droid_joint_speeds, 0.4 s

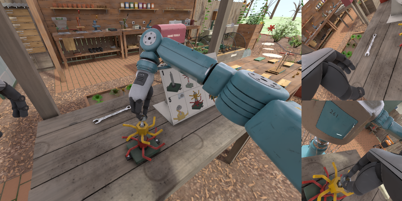R joints 104 1 -74 48 121 -109 -90, 492 3 187, -1 1 -100, -85 53 1, 5, tips 15 32 124, 16 59 125, 6 45 62. L joints 125 77 -75 134 90 -94 57, 401 297 262, 0 0 -100, -100 0 0, 49, tips 15 -15 124, 21 -78 125, 4 -79 125. Torso joints 249. Base. Head -4 35. Camera 180 -5 461, 82 -5 -57, -6 -100 0

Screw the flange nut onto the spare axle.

[-0.04, -0.01, -0.01, 0.02, -0.03, 0.02, -0.03, 1.00, 0.000, 0.000, 0.000, 0.000, 0.000, 0.000, 0.000, 0.000, 0.000, 0.00, 0.00, 0.00, 0.00, 0.00, 0.00, 0.00, 0.49, 0.000, 0.000, 0.000, 0.000, 0.000, 0.000, 0.000, 0.000, 0.000, 0.000, 0.000, 0.000, 0.000, 0.00, 0.00]
